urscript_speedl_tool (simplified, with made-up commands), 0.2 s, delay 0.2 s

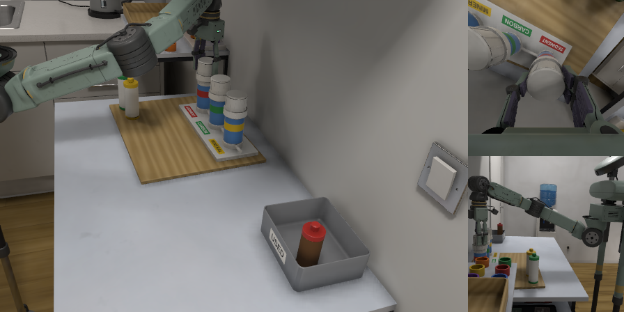R -47 474 1271, 0 100 0, -75 0 66, 56. Base. Camera 652, 4 53 85, 100 -8 0

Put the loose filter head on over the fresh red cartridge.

speedl(in_tool([-0.001, 0.001, 0.003, 0.00, -0.01, 1.90]), a=5)
rq_move(153)
set_base([0.000, 0.000, 0.00])
